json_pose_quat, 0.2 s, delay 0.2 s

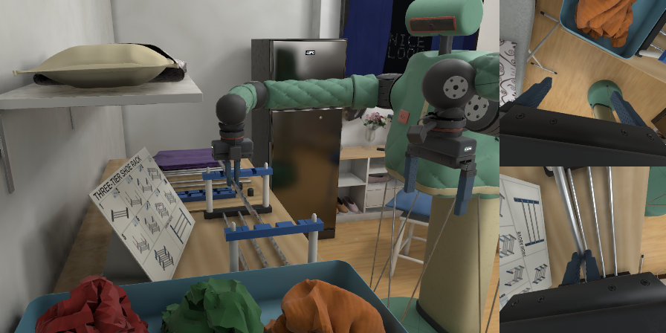R 800 76 199, 0 0 -100, -100 4 0, 11. L 529 563 305, 0 0 -100, 13 -99 0, 110. Base. Camera 1060 1151 590, -27 -92 -30, -96 28 -1
{"right": {"position": [0.800, 0.076, 0.199], "rotation": [0.001, 0.694, -0.720, 0.003], "gripper": 0.011}, "left": {"position": [0.529, 0.563, 0.305], "rotation": [0.000, 0.998, 0.063, -0.001], "gripper": 0.110}, "base": [0.000, 0.000, 0.000]}

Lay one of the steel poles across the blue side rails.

{"right": {"position": [0.801, 0.100, 0.194], "rotation": [-0.003, 0.689, -0.724, 0.003], "gripper": 0.000}, "left": {"position": [0.529, 0.562, 0.305], "rotation": [0.001, 0.998, 0.063, -0.001]}}
